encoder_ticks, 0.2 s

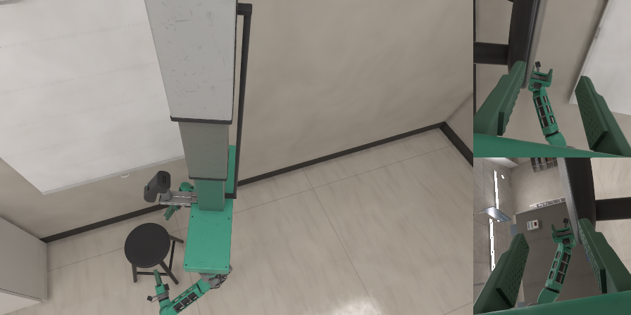R joints 30 -20 17 65 127 -117 12, 348 -161 481, 41 91 0, 0 0 -100, 58. L joints 34 -17 13 68 127 -121 14, 348 182 482, 43 -90 0, 0 0 100, 58. Torso joints 23. Base. Camera -88 544 2424, -1 -53 -85, -100 -5 3
2393,1818,2242,2793,3490,712,2181,58,2434,1850,2193,2819,3497,676,2208,58,23,0,0,2048

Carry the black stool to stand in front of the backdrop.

done
